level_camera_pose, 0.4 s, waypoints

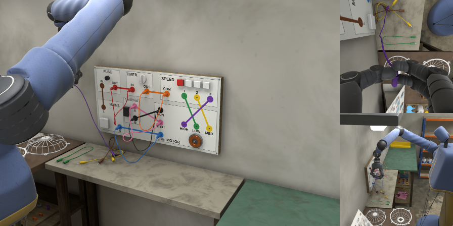R -481 357 1594, -7 100 7, -53 2 -85, 0, tips 0 -11 157, 15 2 159, -15 13 160. Base. Camera 1526, 0 29 96, 100 1 0
R380589648493600507447502415000t500500500i500500500m500500500 B500500500

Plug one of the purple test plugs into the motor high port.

R384571645498599515405503468000t500521485i500483488m500479487
